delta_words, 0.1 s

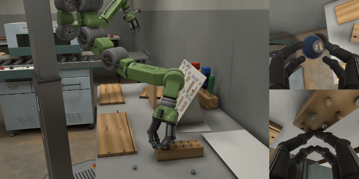R 77 484 799, -25 91 -34, 79 0 -61, 4, tips 18 -10 147, 18 10 146, -18 7 146, -18 -7 146. L 10 140 1848, 39 87 31, -1 34 -94, 40, tips 18 28 147, 18 -28 147, -18 -27 147, -18 28 147. Base. Camera 553, -1 31 95, 100 3 0

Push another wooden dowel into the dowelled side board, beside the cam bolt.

R right 0 close 4t500504499i500494498m500497499r500503499 L right 0 tipaway 0 B500500500
